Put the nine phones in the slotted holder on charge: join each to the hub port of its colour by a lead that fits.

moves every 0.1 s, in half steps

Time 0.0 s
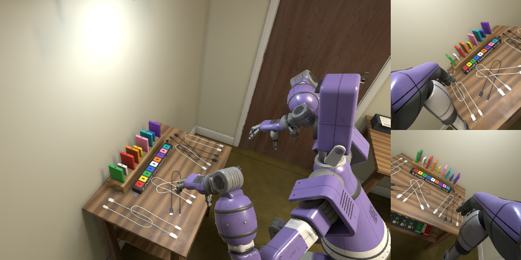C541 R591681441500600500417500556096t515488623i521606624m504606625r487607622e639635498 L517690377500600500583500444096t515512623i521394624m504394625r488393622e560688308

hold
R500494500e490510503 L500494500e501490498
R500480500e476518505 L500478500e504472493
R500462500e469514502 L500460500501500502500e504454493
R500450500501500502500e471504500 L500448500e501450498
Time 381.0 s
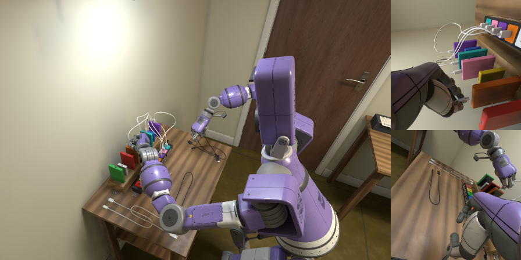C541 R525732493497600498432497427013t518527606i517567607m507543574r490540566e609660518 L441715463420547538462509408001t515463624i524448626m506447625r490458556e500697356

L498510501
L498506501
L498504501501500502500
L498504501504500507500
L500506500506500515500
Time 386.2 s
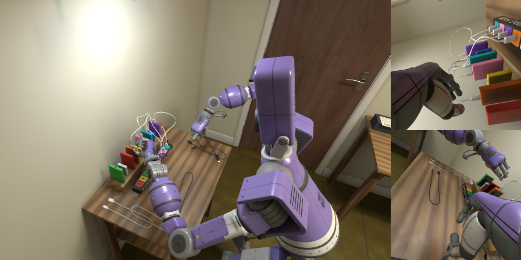C541 R525732493497600498432496427013t518527606i517567607m507543574r490540566e609660518 L449710452415529545461523411015t515468624i524438625m506438625r490460566e510711343

L577452441
L588470442
L594484442
L591500445
L583510450
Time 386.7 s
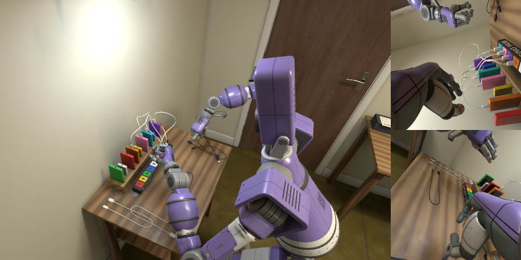C541 R525732493497600498432496427013t518527606i517567607m507543574r490540566e609660518 L473703436415528545461523411015t515468624i524438625m506438625r490460566e521718328

L568514460
L549510474
L525504487
hold
L500502500
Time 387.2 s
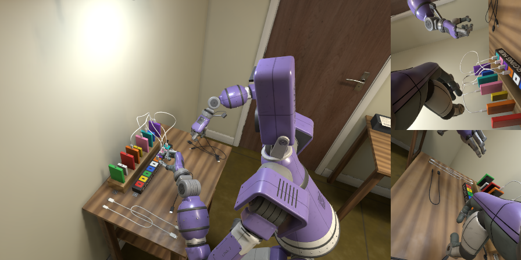C541 R525732493497600498432497427013t518527606i517567607m507543574r490540566e609660518 L481705431415528545461523411015t515468624i524438625m506438625r490460566e529721322

hold
R500500500500498500500 L501502498498500501500t500502500i500498500m500498500
R504502499500488500500 L503510487490502501500
R509504495499476498500 L505520472478504502500t500502500e486470466
R516506491499462498500 L508534454464508506500e477448446
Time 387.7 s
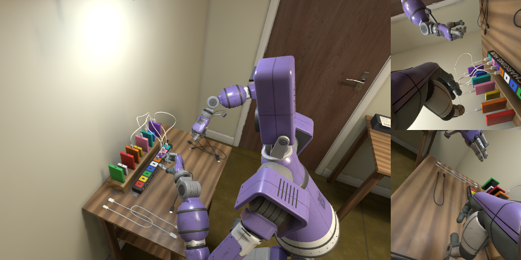C541 R526732493498600497441497420013t518527606i517567607m507543574r490540566e608660518 L482708427416532543459513410019t515470624i524436625m506436625r490460566e527719318

R520506490500450500500 L512542439453512509500e471432435
R524508489500442500500 L513552428444512509500e471424435
R524508489500440500500 L512552426442512508500e477426446
R526510489500438500500 L513552428442512508500e482436459
R526508489500436500500 L512548432446512507500e487450470
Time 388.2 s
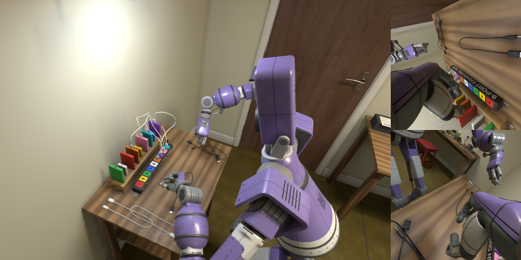C541 R532734490499600497488497401013t518527606i517567607m507543574r490540566e600660517 L486721409417544534450467420019t515471624i524436625m506436625r490460566e522701304

R526508489499436498500 L510540445456510506500
R526508489499436498500 L508530460468506505500
R526510489502438499500 L505516480482504501500
R527508486502436499500 L502504493
R527508486500436500500e465496493
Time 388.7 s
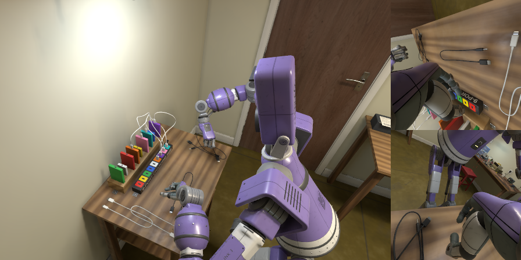C541 R539736487502600497544497410013t518527606i517567607m507543574r490540566e592662516 L487726402417548529447451430019t515471624i524436625m506436625r490460566e520696301

R526506489500436500500
R524506489500438500500
R526506489502436499500 L500500500
R524506489501438498500e471496492
R525506487501436498500e475492492
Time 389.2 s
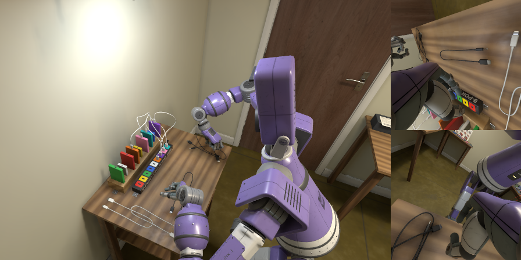C541 R546738484503600499585497447013t518527606i517567607m507543574r490540566e584661514 L487726402417548528448451430019t515471624i524436625m506436625r490460566e520696301

R523506487500438500500e479494493
R526506489500438500500e479496493
R526506489500438500500
R524510489500438500500
R526526489500440500500
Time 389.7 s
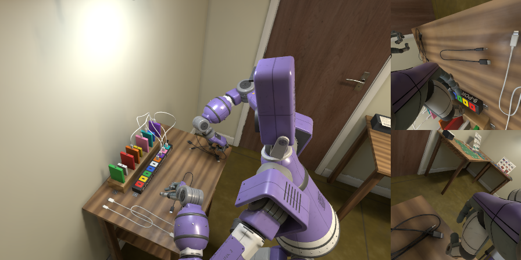C541 R552740481503600500600497500013t518527606i517567607m507543574r490540566e580660513 L487726402417548528448451430019t515471624i524436625m506436625r490460566e520697301

R525546487500444500500
R522556490500458500500e474518489
R514552492500474500500e478520489
R508534498502488499500
hold
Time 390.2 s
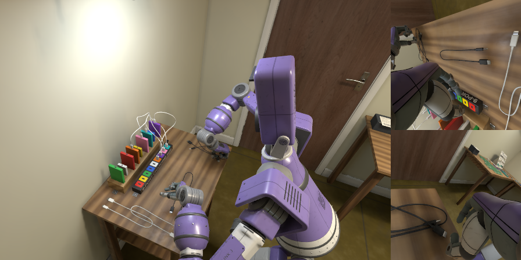C541 R556751480503600502596497527013t518527606i517567607m507543574r490540566e575665511 L487726402417548528448451430019t515471624i524436625m506436625r490460566e520696301

R500502500500500500500
hold
R500502500
R498512507
R497526513500498500500
R496536516500496500500
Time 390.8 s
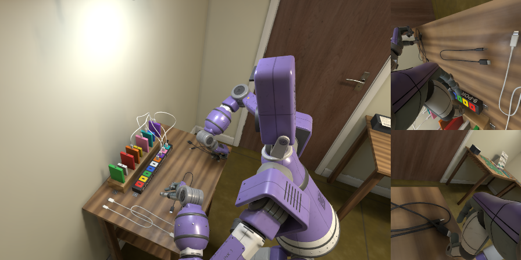C541 R556755481503600501596496528013t518527606i517567607m507543574r490540566e575666510 L487726402417548528448451430019t515471624i524436625m506436625r490460566e521696301

R496538514498496501500
R496532509
R499524504
R499520502
R500516500
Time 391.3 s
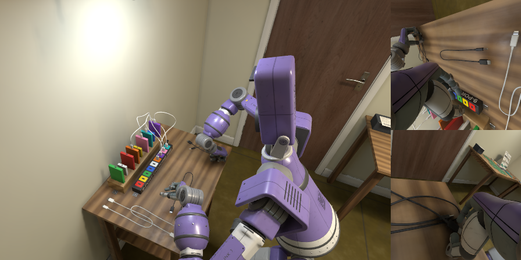C541 R555762483503600500596497529013t518527606i517567607m507543574r490540566e574670510 L487726402417548528448451430019t515471624i524436625m506436625r490460566e520696301

R500510500
hold
hold
Rt500502501i500498501
Rt500504501i500496501
Rt500504500i500495500
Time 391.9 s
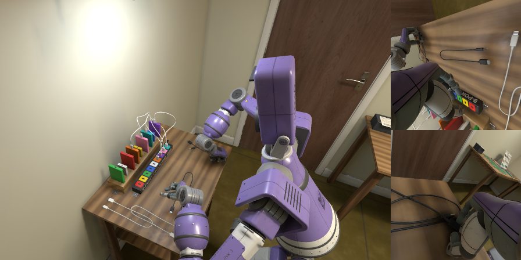C541 R555762483503600500596497529010t517529607i518564608m507543574r490540566e573671509 L487726402417548528448451430019t515471624i524436625m506436625r490460566e521696301

Rt500504500i501495500
R500504500i501495500
R500506500t500502500i501495500
Rt500499499i500498499
R500508500t501505498i501493497m500501498r500500498
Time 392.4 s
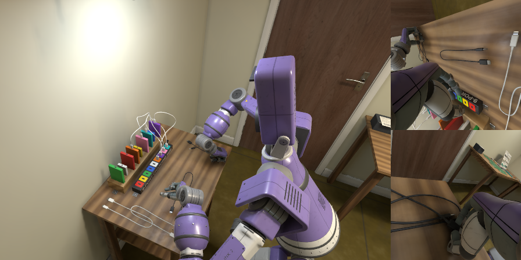C541 R555763483503600501596497529005t517531606i518560607m507543574r490540566e573671509 L487726402417548528448451430019t515471624i524436625m506436625r490460566e521696301

Rt501510495i502489494m500500497r500500497
Rt501512495i502488494m500500497
R500508500m500500497r500500497
Rm500500497r500500497
Rm500500497
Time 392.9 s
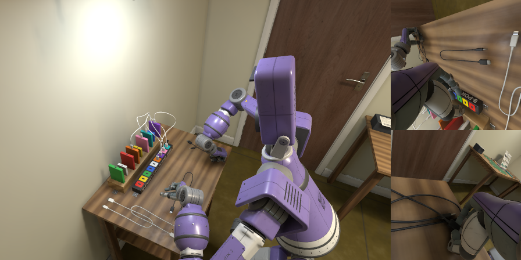C541 R555763483503600501596497529004t518533606i518560607m507543569r490541561e573671509 L487726402417548528448451430019t515471624i524436625m506436625r490460566e521696301

Rt501511495m500500497r500500497
hold
R500506500500500500500t502513494i503486493m500500497r500501497
R500492500t502514493i503485492m500500497
R500476500i503484492
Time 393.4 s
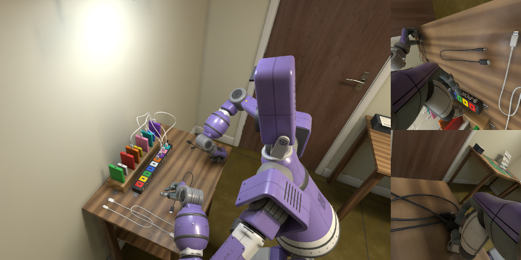C541 R555762483503600501596497529004t518533606i520559608m507544564r490541557e573671509 L487726402417548528448451430019t515471624i524436625m506436625r490460566e521696301

R498458501500504500500t501515492i501484491m500501498r500501499
R498448501500510500500
R493432504500520500500m500501499r499501499
R490420507500534500500
R484426509499548498500e526466511
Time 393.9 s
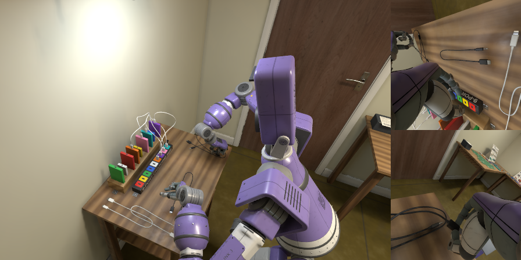C541 R554745484503600500599497512005t518533607i518559609m507545563r489543556e579664512 L487726402417548529448451430019t515471624i524436625m506436625r490460566e520696301

R480446510499556498500e519474507
R477462513499560498500e516484506
R475470513500562500500e521492507
R477472515498562501500e525496508
R477472513497560503500e529494508
